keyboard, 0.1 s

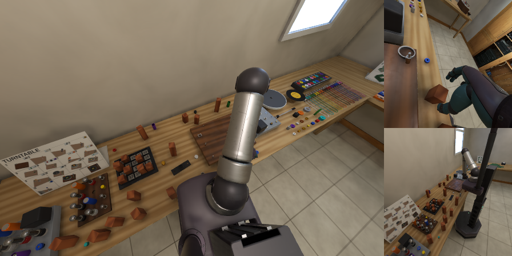R 358 808 348, -1 100 0, 98 1 -22, 68, tips 15 6 125, 23 88 125, 6 88 125, -10 40 66, -21 39 60. Base. Camera 926, 0 82 58, 100 0 0

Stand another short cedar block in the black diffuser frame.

> d1 f7 l1 x9
